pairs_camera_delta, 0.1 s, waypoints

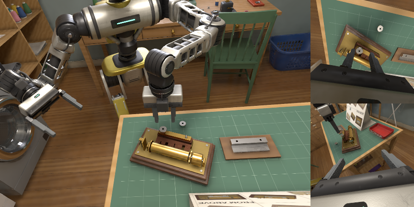R -284 49 614, 82 57 3, -43 66 -62, 110. L 31 47 628, 9 71 70, 99 -3 -10, 42. Base. Camera 1413, -10 -71 -70

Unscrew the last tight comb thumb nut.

R: position x=+0 y=+0 z=+0 | L: position x=-7 y=+13 z=-1 rotation rx=+0.8 ry=+9.4 rz=+8.9 | base forward=+0 left=+0 turn_left=+0.0
